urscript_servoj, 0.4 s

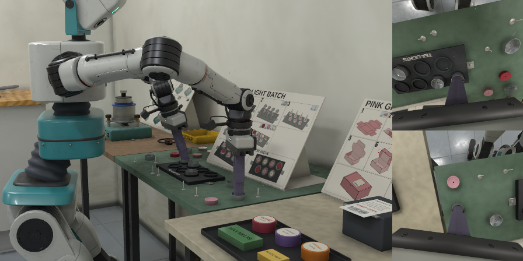R joints 106 46 -125 92 -79 66 -140, 495 -289 818, 0 0 -100, 0 100 0, 0. L joints 83 31 -97 123 -118 90 -71, 406 106 830, 30 8 -95, -26 97 0, 0. Torso joints 320. Base. Camera 146 -1644 1242, 17 97 -18, 99 -17 -1
servoj([1.8463, 0.8026, -2.1876, 1.6056, -1.3765, 1.1556, -2.4370]) # right
rq_move(255) # right
servoj([1.4554, 0.5430, -1.6944, 2.1467, -2.0522, 1.5694, -1.2468]) # left
rq_move(255) # left
set_torso([0.320])
set_base([0.000, 0.000, 0.0000])

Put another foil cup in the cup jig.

servoj([1.8478, 0.8019, -2.1866, 1.6061, -1.3754, 1.1578, -2.4363]) # right
rq_move(237) # right
servoj([1.4570, 0.5433, -1.6932, 2.1475, -2.0500, 1.5709, -1.2472]) # left
rq_move(254) # left
set_base([0.000, 0.000, 0.0001])
